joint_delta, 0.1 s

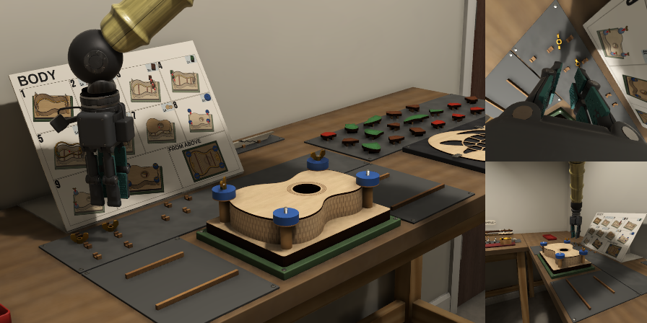R joints 118 -2 35 78 -39 -52 25, 831 89 969, 0 0 -100, 37 -93 0, 26. Torso joints 711. Base. Camera -67 938 1437, 56 -76 -33, -82 -58 -4

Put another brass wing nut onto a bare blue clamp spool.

R448481533420472464351500 B500500500
